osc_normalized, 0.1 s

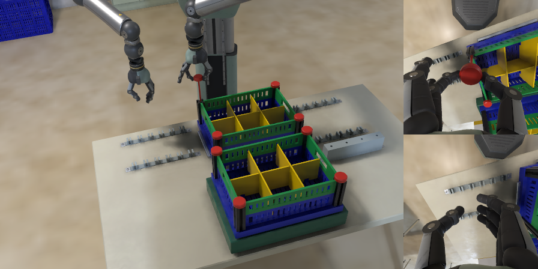R 468 -280 233, 1 1 -100, -17 99 1, 24, tips 0 -22 145, 23 20 147, 0 20 147, -23 19 147. L 390 -45 278, -1 0 -100, 6 100 0, 33, tips 0 26 144, 23 -78 145, 0 -24 146, -23 -79 145. Base. Camera 1972 151 1314, -76 -9 -65, -8 100 -6

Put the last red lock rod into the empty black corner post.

[0.000, 0.000, 0.000, 0.000, 0.000, 0.000, 0.62, 0.000, 0.000, 0.000, 0.000, 0.000, 0.000, 0.000, 0.000, 0.000, 0.000, 0.000, 0.000, -0.003, 0.001, -0.110, 0.000, 0.000, 0.000, 0.72, 0.000, 0.000, 0.000, 0.000, 0.000, 0.000, 0.000, 0.000, 0.000, 0.000, 0.000, 0.000, 0.000, 0.000, 0.000]
